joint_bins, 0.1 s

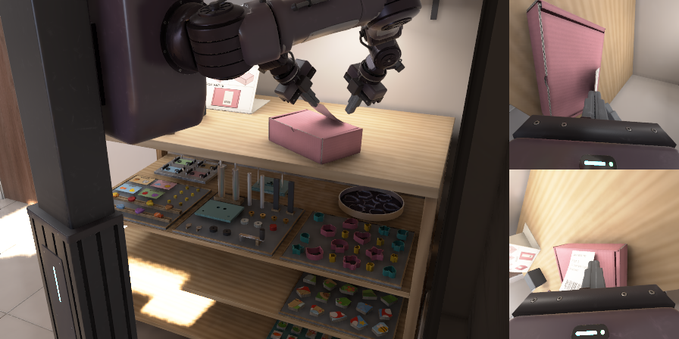R joints 106 33 -122 73 -38 31 -22, 654 -127 127, 19 50 -85, -18 -83 -53, 0. L joints 91 16 -96 96 -63 -42 60, 591 -45 145, 71 -15 -69, 68 -14 72, 0. Torso joints 735. Base. Camera -470 -795 506, 68 62 -40, 67 -74 0

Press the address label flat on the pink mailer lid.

123 119 130 121 129 126 131 1 124 130 124 133 135 118 129 0 128 128 128 128
